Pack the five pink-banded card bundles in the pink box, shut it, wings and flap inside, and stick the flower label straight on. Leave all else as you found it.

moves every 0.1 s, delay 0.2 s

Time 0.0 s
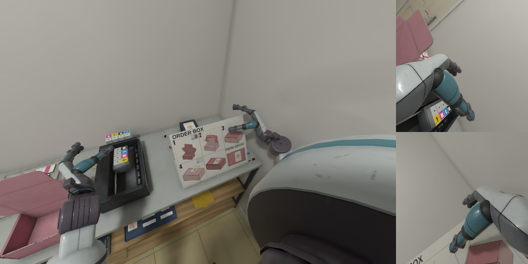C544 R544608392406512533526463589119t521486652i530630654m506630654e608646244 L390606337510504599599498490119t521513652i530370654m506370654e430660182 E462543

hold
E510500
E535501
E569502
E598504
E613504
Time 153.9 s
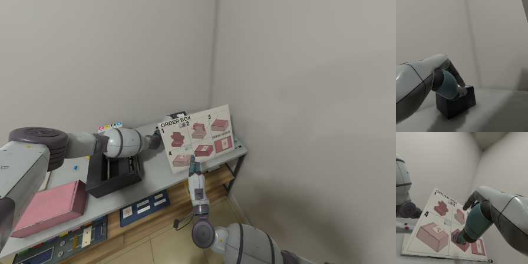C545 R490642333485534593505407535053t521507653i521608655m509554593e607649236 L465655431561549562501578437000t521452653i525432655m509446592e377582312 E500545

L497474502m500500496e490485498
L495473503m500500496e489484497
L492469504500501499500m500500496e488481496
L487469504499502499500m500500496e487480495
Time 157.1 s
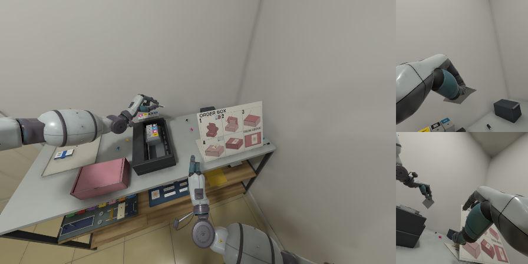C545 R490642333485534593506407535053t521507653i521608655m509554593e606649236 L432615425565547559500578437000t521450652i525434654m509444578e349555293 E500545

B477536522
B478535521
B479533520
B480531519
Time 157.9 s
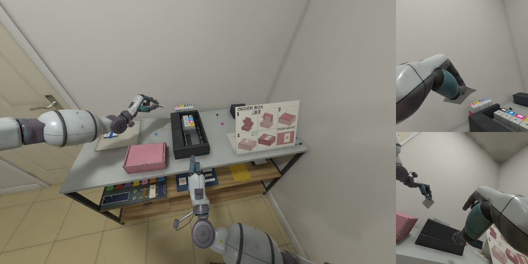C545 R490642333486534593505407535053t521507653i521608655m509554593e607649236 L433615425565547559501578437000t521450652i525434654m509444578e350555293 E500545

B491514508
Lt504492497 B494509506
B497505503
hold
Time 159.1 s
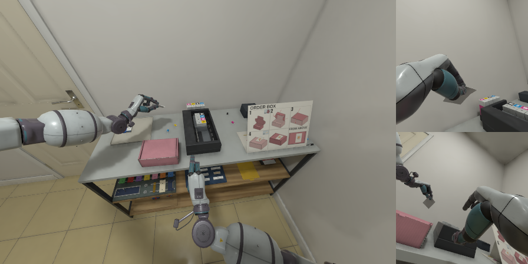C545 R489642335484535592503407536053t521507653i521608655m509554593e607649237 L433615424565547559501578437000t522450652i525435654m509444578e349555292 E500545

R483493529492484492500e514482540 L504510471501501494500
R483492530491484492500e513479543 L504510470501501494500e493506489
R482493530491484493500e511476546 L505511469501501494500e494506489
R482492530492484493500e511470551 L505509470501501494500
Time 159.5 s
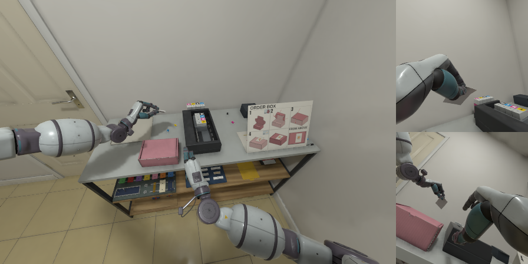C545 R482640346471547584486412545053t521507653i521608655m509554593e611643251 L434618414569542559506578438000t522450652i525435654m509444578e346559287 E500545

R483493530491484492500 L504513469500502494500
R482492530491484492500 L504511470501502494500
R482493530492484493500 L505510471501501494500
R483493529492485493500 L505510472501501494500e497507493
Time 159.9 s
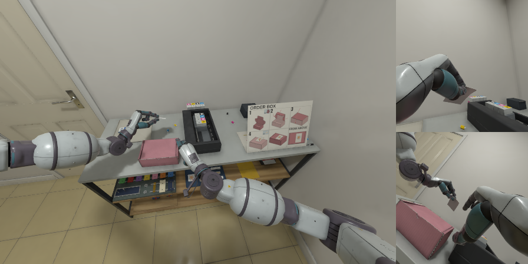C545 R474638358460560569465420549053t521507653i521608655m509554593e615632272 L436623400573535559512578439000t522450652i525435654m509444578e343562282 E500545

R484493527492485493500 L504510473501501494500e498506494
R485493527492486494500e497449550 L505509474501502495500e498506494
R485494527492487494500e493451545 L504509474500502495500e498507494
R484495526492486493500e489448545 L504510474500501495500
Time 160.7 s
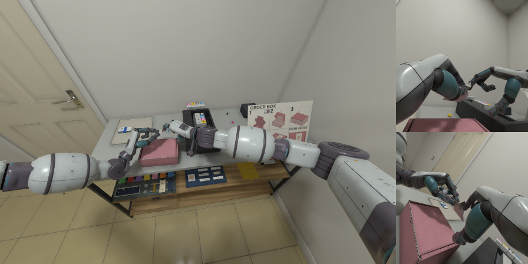C545 R459635380453581536431441542053t521507653i521608655m509554593e610593313 L440630376579522558523577440000t523450652i525434655m509444578e340568275 E500545

R488495518494491495500 L502505485500501497500
R489495518495491495500 L502504487501501497500t500497499m500501502
R494496513497494497500 L501503492i500504498
R498498506 L500502497i500505498
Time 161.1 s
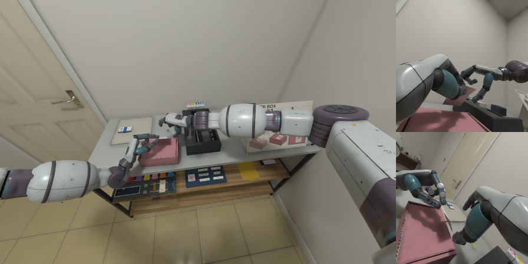C545 R454633387455586524423449537053t521507653i521608655m509554593e600567328 L441632369580518557526576440000t524451653i525433655m509444579e340571273 E500545

R501501500499500499500
L502498500500500500500t500496499
R500499500 L501499501
L498503507499503501500m500499499
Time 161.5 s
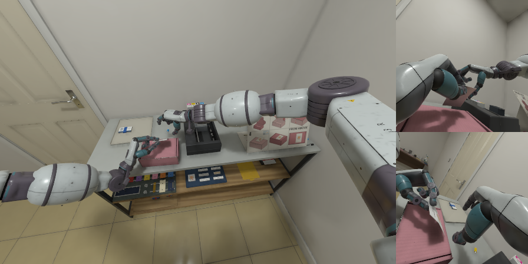C545 R452632391456588517418453533053t521508653i521608655m509554593e593553333 L442634366581516557527576441000t523451653i525433654m509445581e340572272 E500545

L496505514499506503500i501506498
L497508512499505503500t500495499i501507498m500499498
L499512504t500494498
L501513496498500500500i501508498
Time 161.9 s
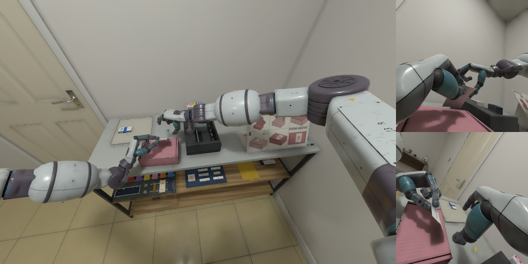C545 R452632391457588517418453533053t521508653i521608655m509554593e593552333 L442634369583517553523576439000t523450653i525433654m509444580e341571274 E500545

L501512492496500500500t500493498i501508497e500501500
L500512491494500500500i501509497e499498499
L500512493494500500500t500492498
L501511494494500500500
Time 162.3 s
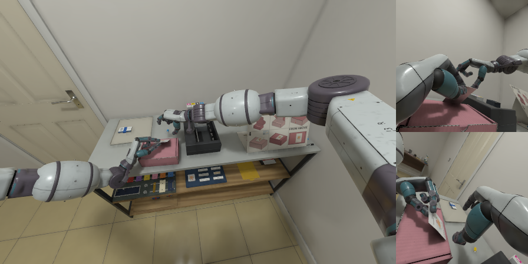C545 R451632391457588517418453533053t521507653i521608655m509554593e593552333 L441639369584519551521575437000t523450653i525434655m509444579e341572275 E500545

L501510495494500499500t500492497
L500506497496500499500i502510496
L500503499
Lt500491497
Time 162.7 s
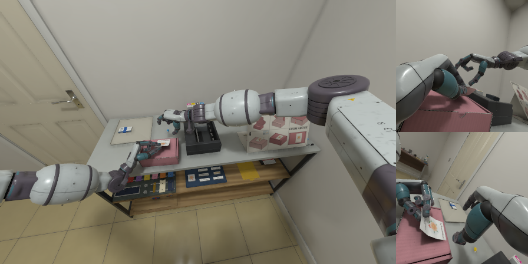C545 R452632391457588517418453533053t521508653i521608655m509554593e593552333 L442645366584524549522568430000t523450653i525434655m509444579e341572274 E500545

hold
Li501510496
Li501511496
R496502499
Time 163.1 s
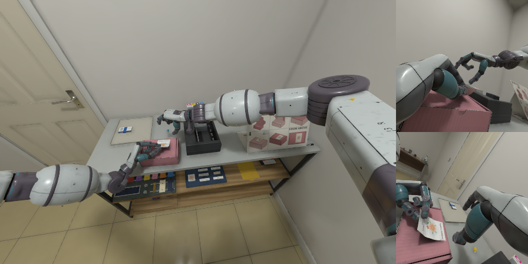C545 R451632391457588517418453533053t521508653i521608655m509554593e593552333 L442645366584524549522567429000t523450653i525434654m509444579e341573274 E500545

R486506497
R475511494
R466515492
R466517492 L500502501
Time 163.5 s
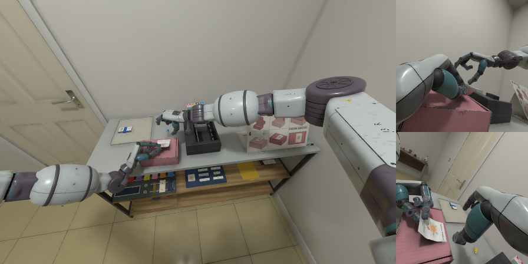C545 R449633391456588517418453533053t521508653i521608655m509554593e591554334 L442645366584524549522567429000t523450653i525434654m509444579e341573274 E500545

R477519495501501500500 L500502501
R488518497
R496516498 L501500500
R500510498
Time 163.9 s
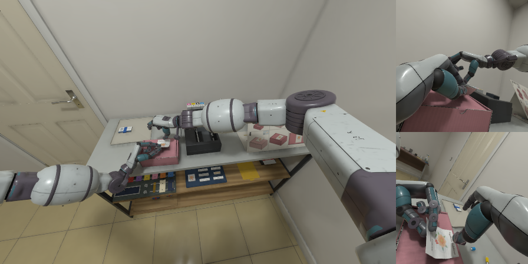C545 R436641387457589517418454533053t521508653i521608655m509554593e582566335 L442646366584524549522567429000t523450653i525434654m509444579e342573274 E500545

R500505499
hold
hold
hold
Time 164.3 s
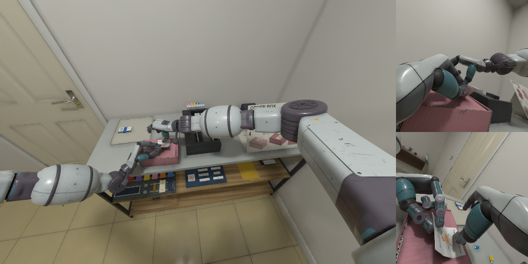C545 R435645387457588518418453533053t521508653i521608655m509554593e581571334 L442646366584524549522567429000t523450653i525434654m509444579e341573274 E500545

R501501500
R501502500 L500500500
R500503500
R500503500
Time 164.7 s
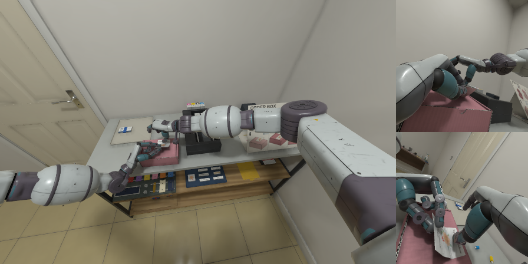C545 R435646387457588518418453533053t521508653i521608655m509554593e581572334 L442646366584524549522567429000t523450653i525434654m509444579e341573274 E500545

R500504500
hold
hold
Rt500498501
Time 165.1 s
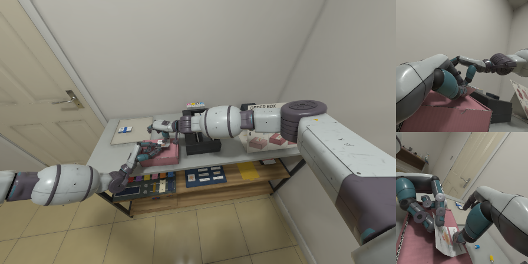C545 R435646387457588518418453533052t521509653i521608655m509554593e581572334 L442646366584524549522567429000t522450653i525434654m509444579e341573275 E500545

hold
Rt500497501
Rt500497500
Rt500496500 L500500501t500494498i501507498
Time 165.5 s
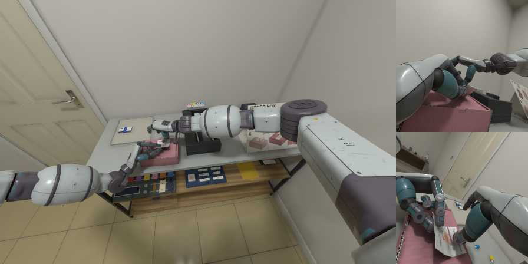C545 R435646387457589518418454534051t521509654i521608655m509554593e581571335 L442646366584524549522567429000t522450653i525434654m509444579e341573275 E500545

R499506500t500496499 L500501503t500499500i500501500
R499507500 L499501505t500501500i500499500
Rt501496499 L499502506
Rt501495500 L500502505t500501500i500499500
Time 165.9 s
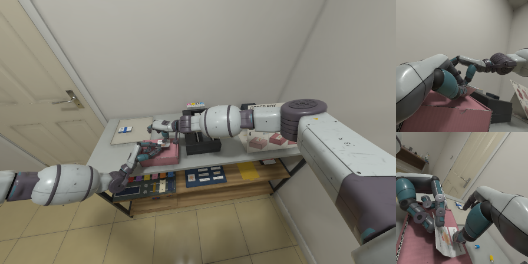C545 R435646387457589518418454534052t521509654i521608655m509554593e581571335 L442646366584524549522567429000t523450653i525434655m509444579e342573275 E500545

L500501503t500502500
Rt501494500 Lt500505500i500497499
Lt499510500i499491499m500499504
R500507501 Lt499512500i499490499m500502508
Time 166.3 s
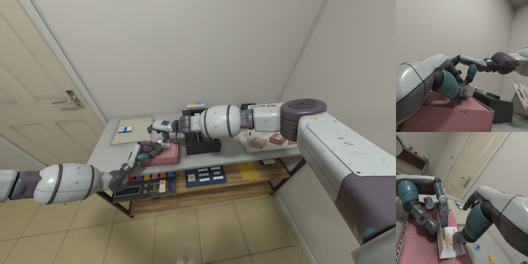C545 R435646387458589518418454534052t521509653i521608655m509554593e580571335 L442647368584524548522567429000t523451653i525431655m509444579e342574276 E500545

Rt502494500 Lt499512500i499493500m500504508
Lt499509501i499498501m500501507
Rt501493500 Lt500506501m500498504
Lm500498504
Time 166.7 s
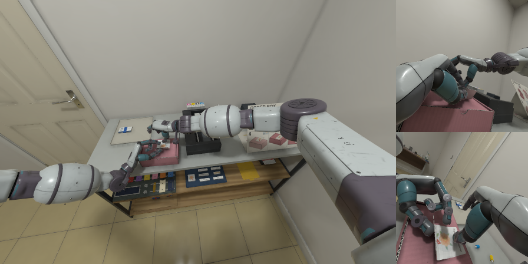C545 R435646387458589518418454534052t521509653i521608655m509554593e580571335 L441647368584524549522567429006t521461652i524423654m509445585e342574276 E500545

Rt501493500 Lt501501501
Lt501499500
Rt501492500 Lt501498500m500501502
L500500500t501498500
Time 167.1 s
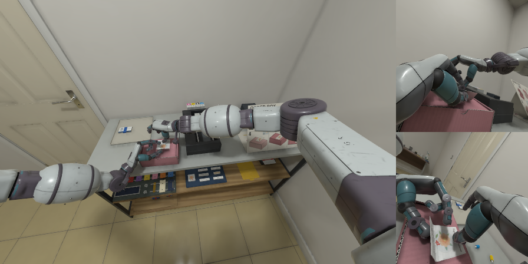C545 R435646387458589518418454534052t521509653i521608655m509554593e580570335 L441647368584524549522567429013t520467653i523422655m509445591e342574276 E500545

L501500495t501498500
L501500491t501498500
Rt501492499 L501500490t501498501
L501500492t501498500
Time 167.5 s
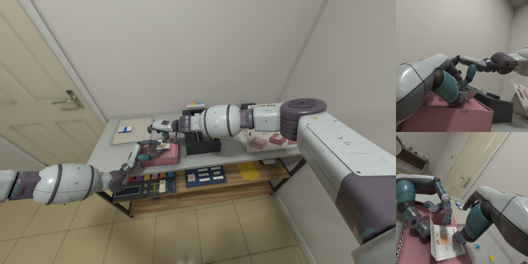C545 R435646387458589518418454534052t522509653i521608655m509554593e580570335 L442647367584524549522567429010t521464653i523423655m509446593e342573275 E500545

L500500496
Rt501491500
hold
R500507500
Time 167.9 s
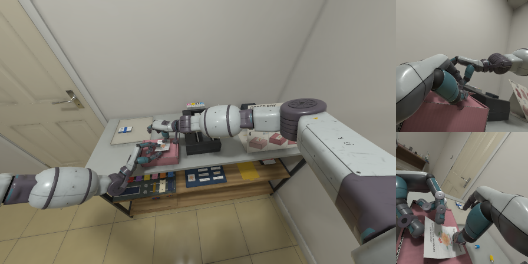C545 R435646387458589518418454533052t522508653i521608655m509554593e580571335 L442646363584524549522567429008t522462653i523423655m509446593e341573273 E500545

hold
Rt501491499
L500501502
hold
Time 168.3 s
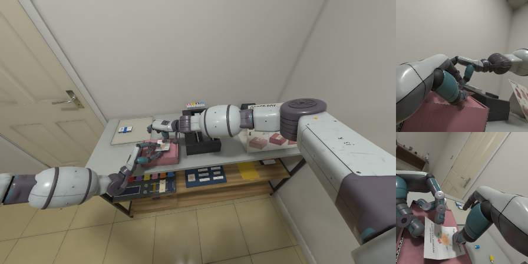C545 R435646387458589518418454534052t522508653i521608655m509554593e580571335 L442646363584524549522567429007t522462653i523423655m509446593e341573273 E500545

hold
hold
L501501487e497497496
L502500474e494496490
